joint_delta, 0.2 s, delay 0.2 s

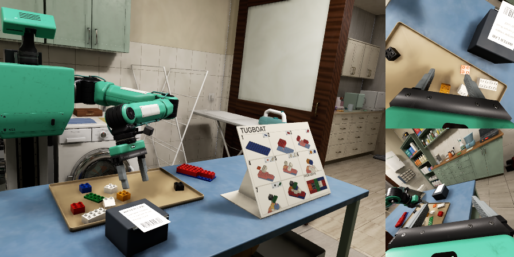R joints 41 65 -38 136 37 -44 -116, 570 -209 227, 83 48 -27, 39 -86 -33, 110. L joints 85 37 -86 95 -116 86 78, 690 195 82, 35 13 -93, 33 -94 0, 75. Torso joints 584. Base. Camera 1438 -189 431, -77 61 -20, 61 79 8

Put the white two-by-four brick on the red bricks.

R496501500500497503501500 L503370494411489507523500 T502 B500500500
